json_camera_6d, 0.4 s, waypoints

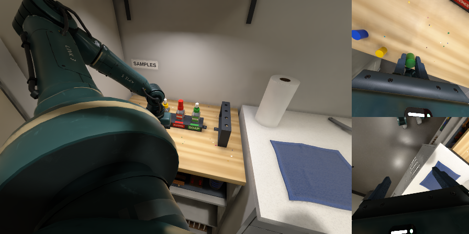R 378 140 112, 0 79 61, -50 -53 68, 110. L -76 87 651, -1 78 62, 100 5 -5, 24. Base. Head 60 38. Camera 1419, 0 -79 -61
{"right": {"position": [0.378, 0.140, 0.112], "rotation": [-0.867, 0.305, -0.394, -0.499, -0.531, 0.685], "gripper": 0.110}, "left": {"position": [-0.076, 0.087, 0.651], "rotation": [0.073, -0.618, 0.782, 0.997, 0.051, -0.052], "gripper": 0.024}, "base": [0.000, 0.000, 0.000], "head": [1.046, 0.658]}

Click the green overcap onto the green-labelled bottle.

{"right": {"position": [0.378, 0.140, 0.113], "rotation": [-0.867, 0.305, -0.394, -0.499, -0.531, 0.685], "gripper": 0.110}, "left": {"position": [0.031, -0.036, 0.674], "rotation": [0.082, -0.615, 0.784, 0.997, 0.058, -0.059], "gripper": 0.019}, "base": [0.000, 0.000, 0.000], "head": [1.046, 0.658]}
